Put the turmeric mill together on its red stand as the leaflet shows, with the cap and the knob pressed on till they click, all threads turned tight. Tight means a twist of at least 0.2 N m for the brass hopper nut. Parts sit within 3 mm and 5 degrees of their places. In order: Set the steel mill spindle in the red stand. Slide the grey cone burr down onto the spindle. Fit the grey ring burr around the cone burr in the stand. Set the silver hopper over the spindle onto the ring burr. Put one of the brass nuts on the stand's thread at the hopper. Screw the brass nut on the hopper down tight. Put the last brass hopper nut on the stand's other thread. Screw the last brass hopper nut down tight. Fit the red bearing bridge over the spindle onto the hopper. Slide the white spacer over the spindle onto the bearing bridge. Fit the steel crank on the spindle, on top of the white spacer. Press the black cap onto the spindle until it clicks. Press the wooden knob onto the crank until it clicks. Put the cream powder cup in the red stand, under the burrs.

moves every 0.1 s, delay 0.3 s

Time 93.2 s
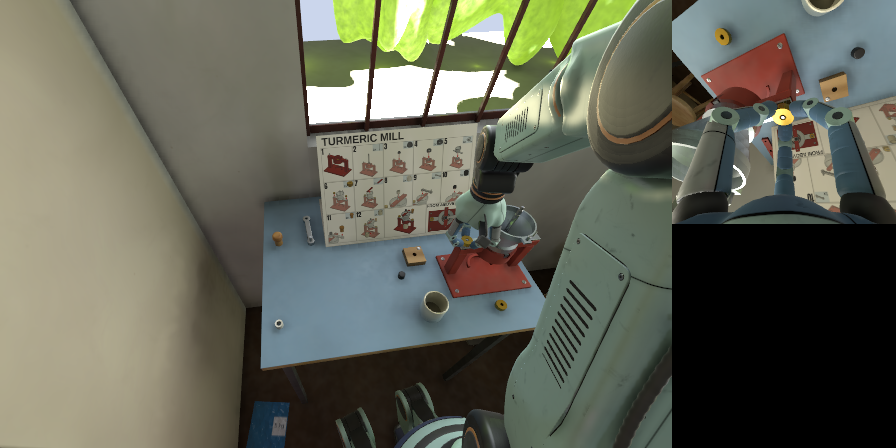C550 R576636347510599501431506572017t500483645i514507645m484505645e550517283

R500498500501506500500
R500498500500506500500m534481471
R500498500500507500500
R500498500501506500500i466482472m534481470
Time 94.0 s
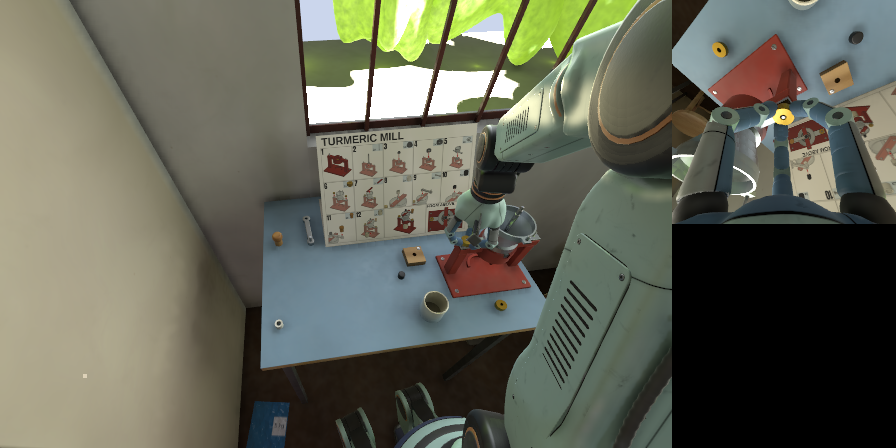C550 R576636347510600501444504582017t500483645i515507645m484505645e550517283

Rt500509496i489495495m510494495
Rt500499500i501500500m499500500
Rt500497500i502501500m497501500
Rt500496500i503502500m496501500
hold
Ri502502500m498501500
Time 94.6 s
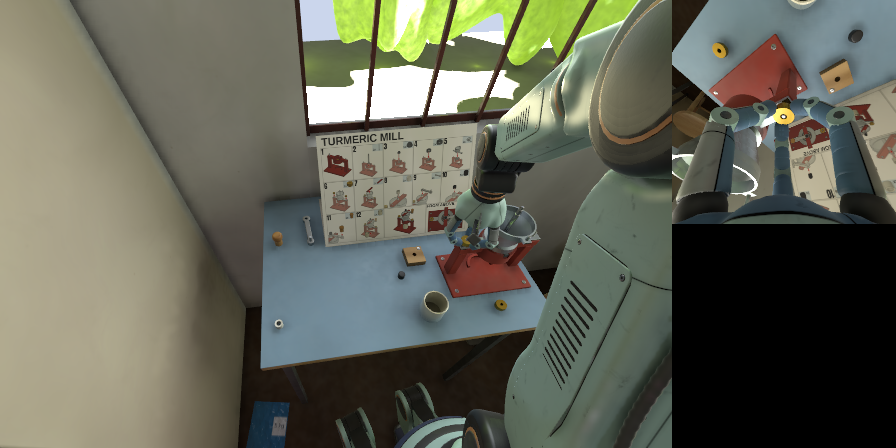C550 R576636347510600501444504583022t500480646i517508646m482506645e550517283

Rt500498500i502502500m499503500
Rt500498501i502503501m499504501
Rt500497501m499504501
Ri502502501m499503501
hold
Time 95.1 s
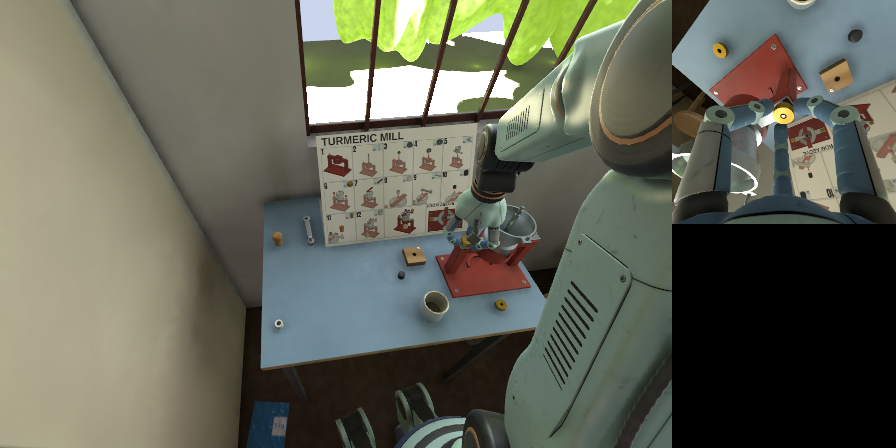C550 R576635347510600501444504583029t500477646i520510645m479509645e550517283

hold
hold
hold
R500501500
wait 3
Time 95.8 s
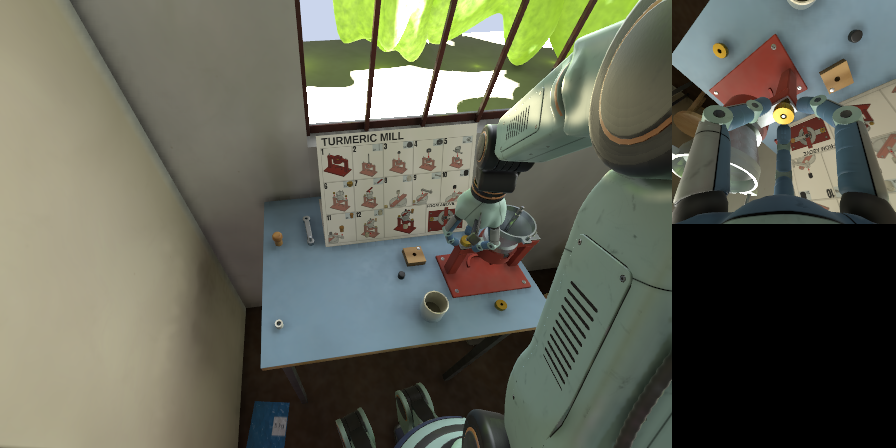C550 R576636347510600501444504583034t500475647i522512646m479512646e550517283

R500500500499493500500
R500500500499488500500
R500500500499491500500
hold
hold
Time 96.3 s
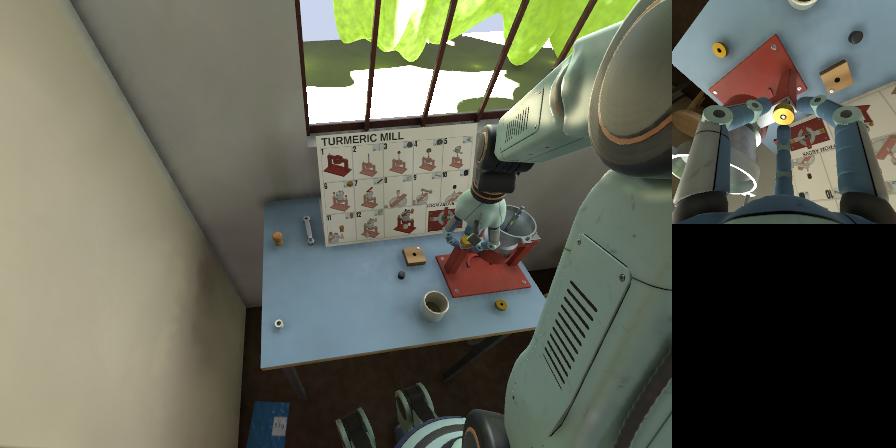C550 R576636347510600501439505579034t500475647i522512646m479512646e550517283

Rt500505500i496498500m504498500
hold
Rt500505500i496498500m504498500
Rt500505500i496498500m504498500
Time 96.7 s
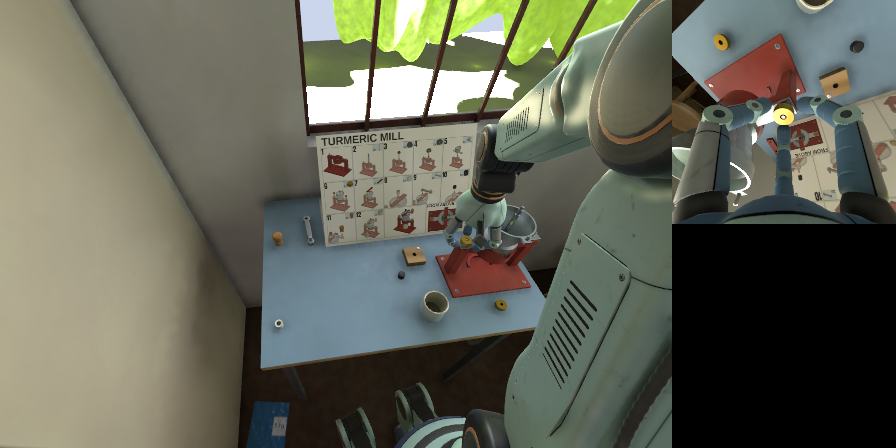C550 R576636347510600501435506576032t500476647i521512647m479512646e550517283

Rt500501500i499500500m501500500
Rt500510496i488493494m512493494
Rt500521488i474485483m526485483
Rt500524485i472484479m529483478
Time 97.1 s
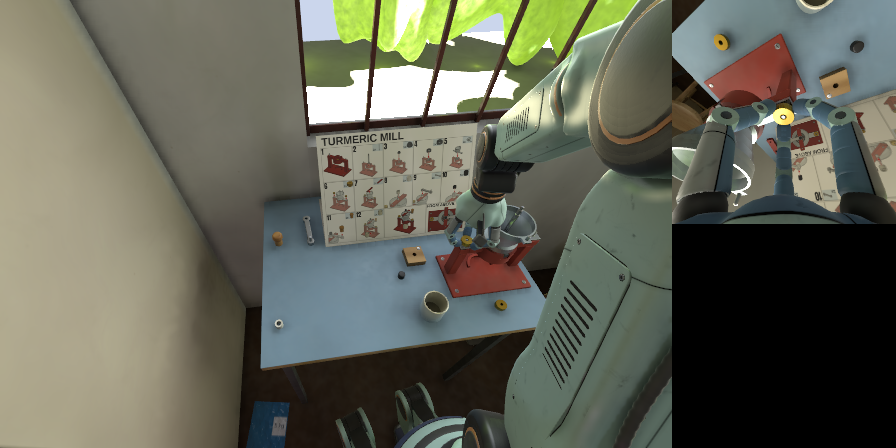C550 R576636347510600501435506576023t500481647i517510647m483510647e550517283

Rt500522487i475485482m527485481
R499499500500502500500t500523486i473484480m529484479
R499499500501504500500t500525485i472482478m531483476
R500499500501505500500
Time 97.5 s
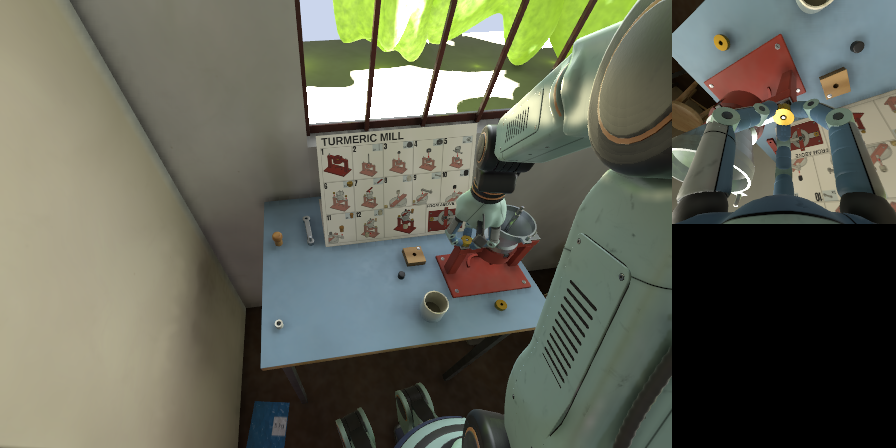C550 R576636347510600501435506576018t500483646i514509645m485508645e550517284

R500499500501506500500
R499499500500506500500t500523487i473484481m528483479
R499499500500506500500t500517491i479489487m521487486
R499499500501505500500t500518490i478488486m522486485
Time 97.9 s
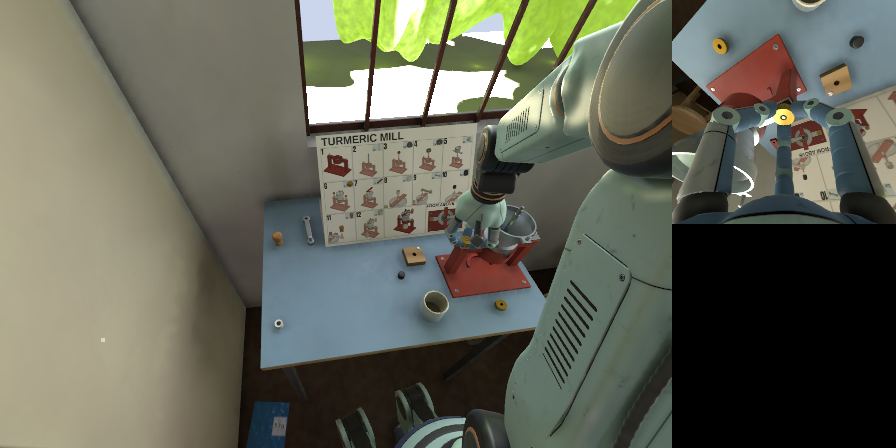C550 R576636347510600501441505580017t500483646i515508645m486509645e550517283

R499499500501505500500t500521488i475487483m525484482
R499499500501506500500t500524486i472486480m527482478
R499499500500505500500t500525484i470485477m529480476
R499499500500503500500i469486478m528480477
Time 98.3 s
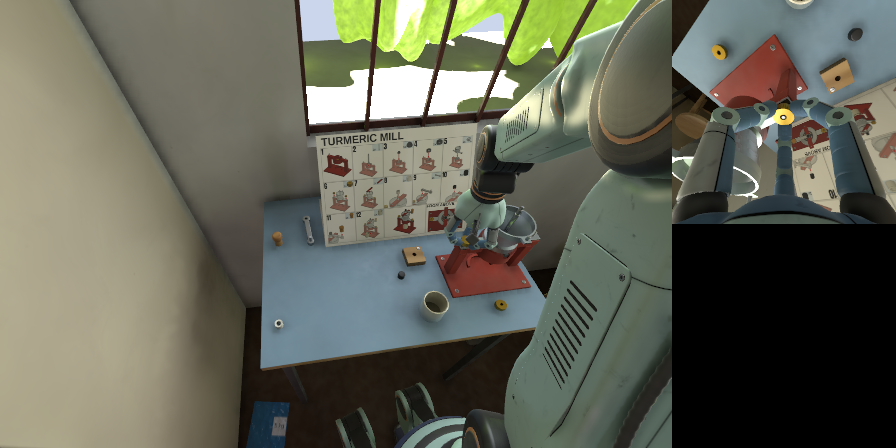C550 R576636347510600501447504585018t500483646i515507645m486510645e550517283

hold
Rt500526484i468486477m528479476
Ri468486476m529478475
R499499500
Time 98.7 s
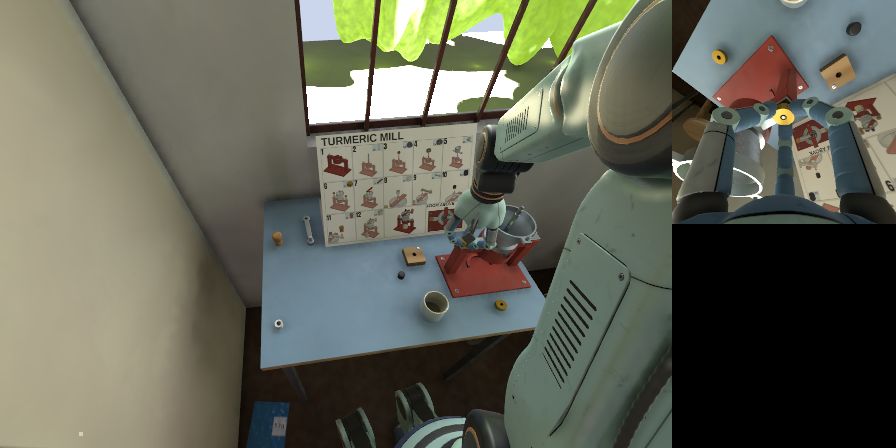C550 R576636347510600501452504587017t500483645i515507645m487510645e550517283

R499499500500502500500
R499499500501505500500
R499499500501506500500i467487476m528477475
R499499500501506500500
R499499500500506500500
R499499500500505500500
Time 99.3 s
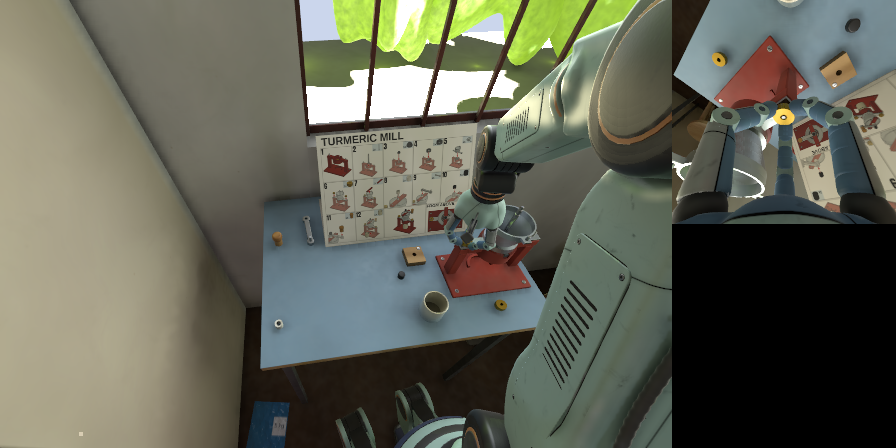C550 R576636347510600501456503590017t500483645i516506645m487510645e550517283

R499499500501503500500i466489476m527475475
R499499500501502500500
hold
hold
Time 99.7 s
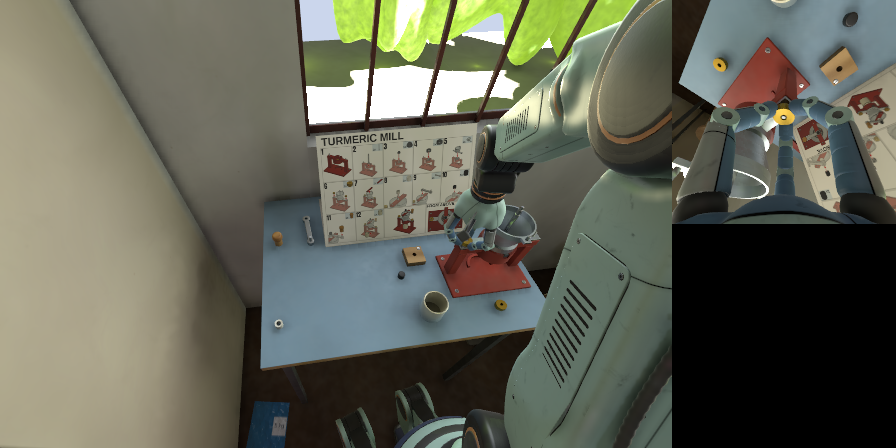C550 R576636347510600501462503592017t500483645i516506645m487510645e550517283

R499499500500503500500i466490476m526474475
R499499500500505500500
R499499500501504500500
hold
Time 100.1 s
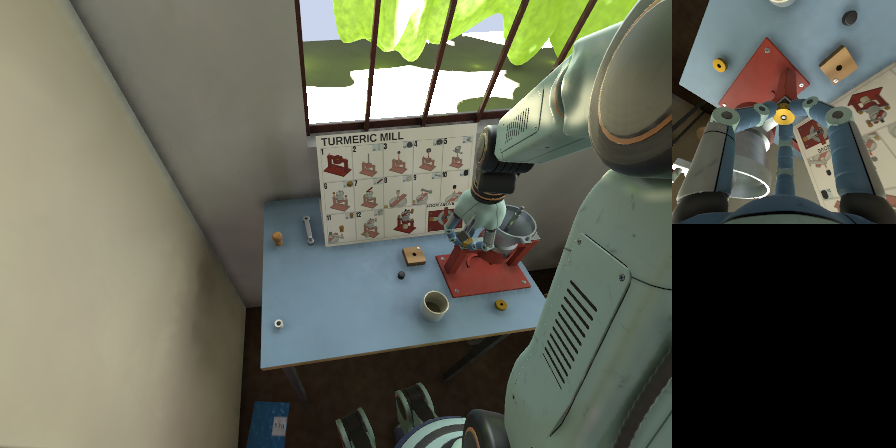C550 R576636347510600501463502593017t500483645i515506645m487510645e550517283

R499499500500501500500i466490476m526473474
hold
hold
Rt500520489i475489484m524481481
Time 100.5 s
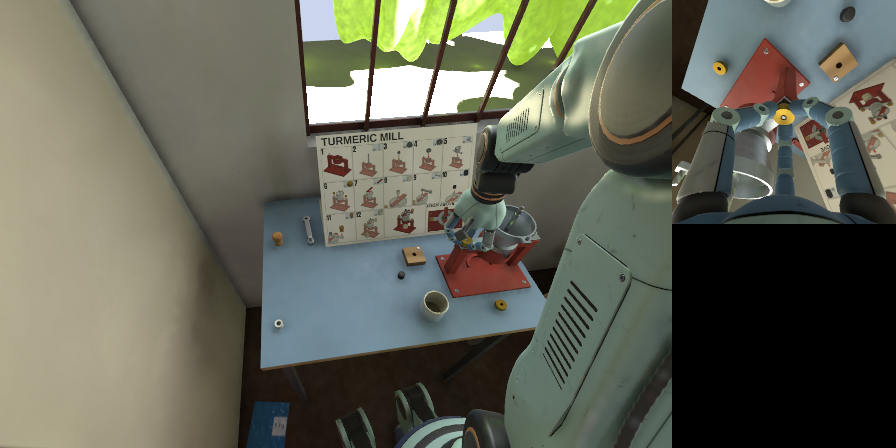C550 R576636347510600501466502594017t500483645i515507645m487510645e550517283

Rt500507497i490497496m508492495
Rt500499500i501501500m499501500
Rt500497500i502502500m497501500
Rt500496500i503503500m496502500
Ri503502500
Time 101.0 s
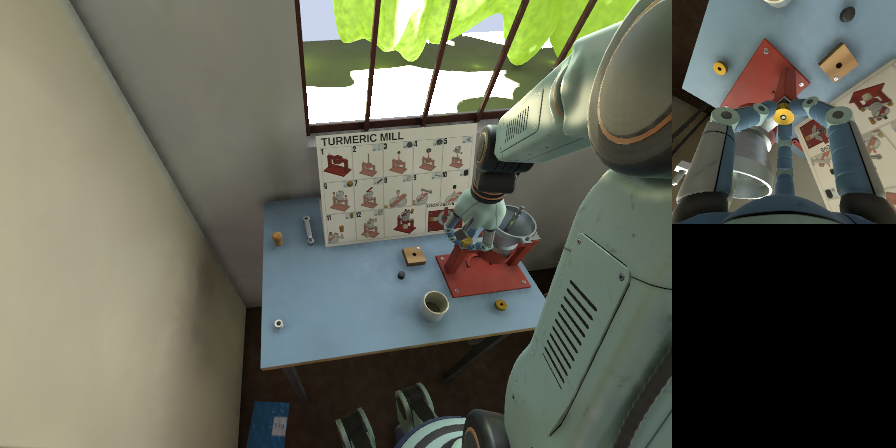C550 R576636347510600501466502594020t500482646i516506645m485510646e550517283

hold
Rt500498500i502502500m497501500
Ri502503501
Rt500498501m497500501
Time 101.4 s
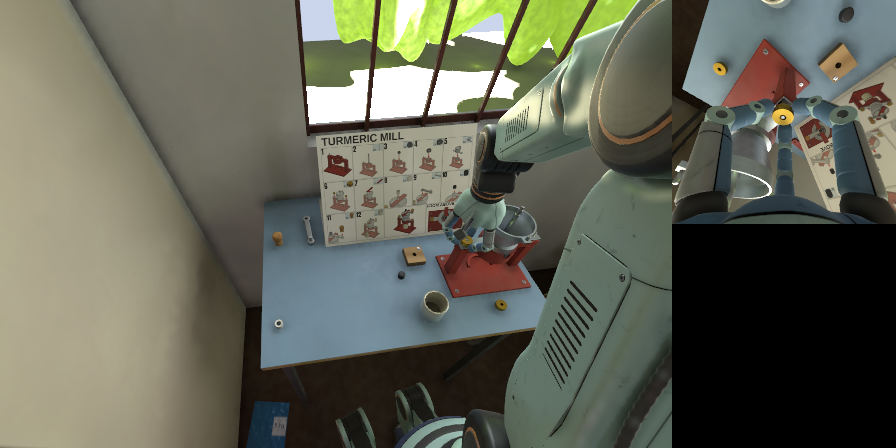C550 R575636347510600501467502594030t500477646i520510645m481512646e550517283

Rm498500501
hold
Rt500499500i501501500
R499498500t500499500m499500500
R495486499
R492473497
R495462490
R502458482
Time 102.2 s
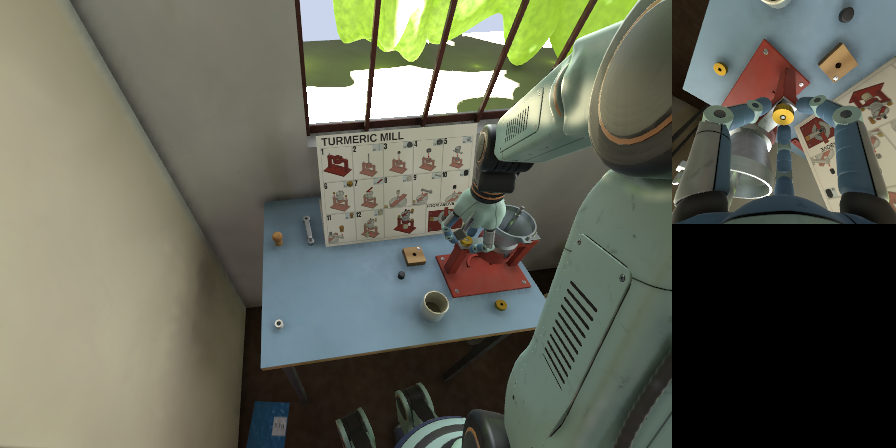C550 R575635347510600501467502594034t500475647i522512646m478513647e550516281

R517467472501500503500
R532480464502500505500
R540491460502500505500
R542498461501500504500
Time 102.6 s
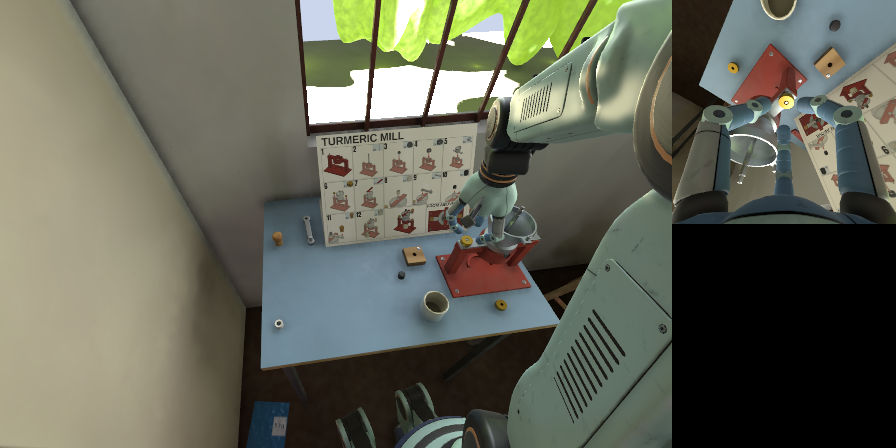C550 R575618342509600502467501594035t500474647i522513646m478513647e547511267

R542510463501500504500
R538523469501500504500
R527539481
R514551494500500500500
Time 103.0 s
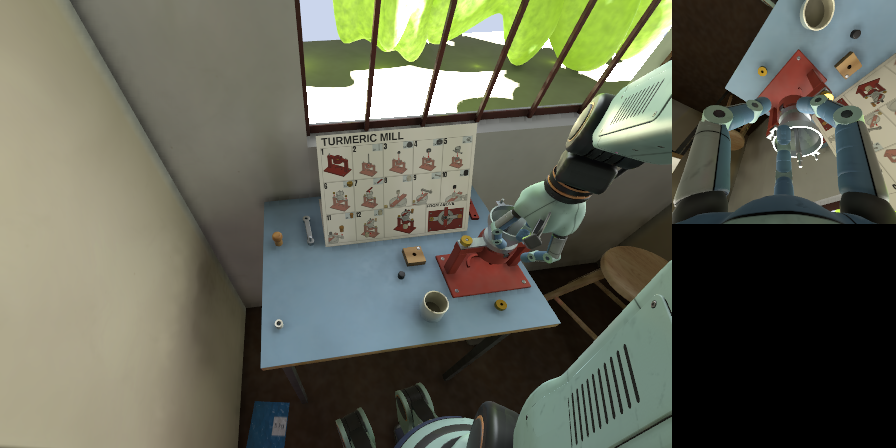C550 R591615325501600506467495594035t500474647i522513646m478513647e546510261

R505557503
R501557507
R499552508
R498546508
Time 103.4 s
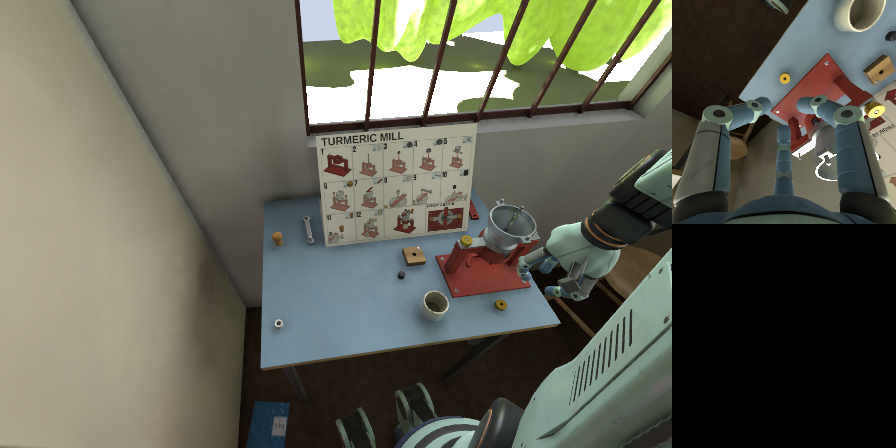C550 R601633318498600507467493594035t500474647i522513646m478513647e556513273

R499536506
R499527504
R499515502
R500505501
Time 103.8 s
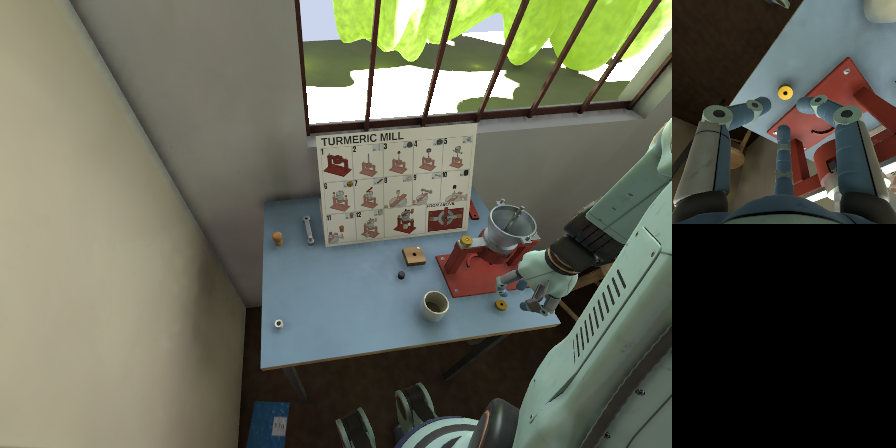C550 R601655322498600506467493594035t500474647i522513646m478513647e566521288

hold
hold
R499508500
R499516500
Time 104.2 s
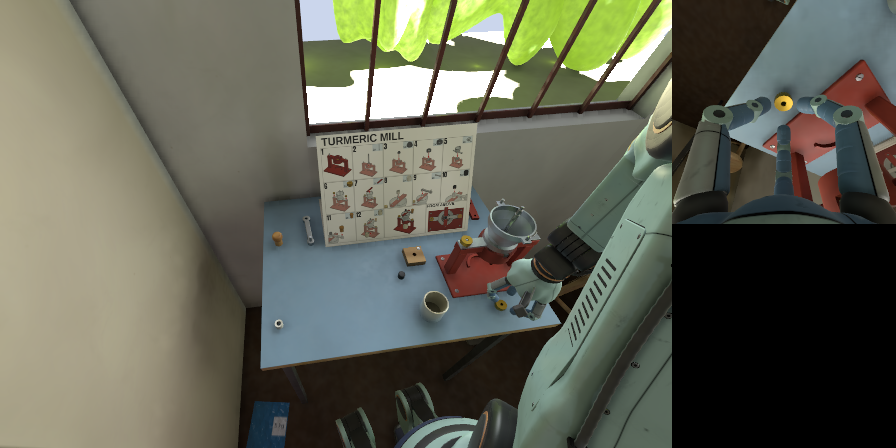C550 R601660323498600507467493594035t500474647i522513646m478513647e568523291

R500517500
R500513500
R500507500501500499500
hold
